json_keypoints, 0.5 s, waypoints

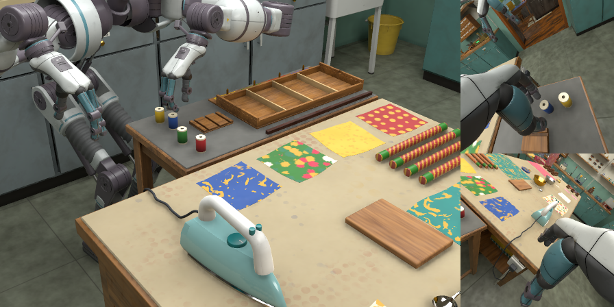R 603 -574 188, 0 0 -100, 100 0 0, 119, tips 21 -14 152, 30 130 154, 6 130 155. L 569 -186 85, 0 0 -100, -8 100 0, 46, tips 21 -25 153, 30 -91 154, 6 -91 155. Base. Camera 1597 -1317 808, -51 69 -51, 80 60 0
{"right": {"points": [603.0, -574.0, 307.9, 533.4, -574.1, 187.9, 672.4, -574.2, 187.8], "thumb": [21.3, -13.5, 151.9], "index": [30.0, 129.5, 153.6], "middle": [5.7, 130.2, 154.5]}, "left": {"points": [569.5, -186.0, 205.2, 566.5, -152.9, 85.3, 571.6, -218.2, 85.0], "thumb": [21.2, -25.2, 153.0], "index": [30.0, -90.9, 154.4], "middle": [5.8, -91.3, 154.5]}, "base": [0.0, 0.0, 0.000]}

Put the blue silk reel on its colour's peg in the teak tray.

{"right": {"points": [602.8, -574.2, 308.1, 533.3, -574.2, 188.1, 672.3, -574.3, 188.2]}, "left": {"points": [558.2, -206.2, 196.9, 555.0, -173.2, 77.0, 560.6, -238.4, 76.8], "thumb": [21.3, -25.0, 153.1], "middle": [5.9, -91.0, 154.5]}}
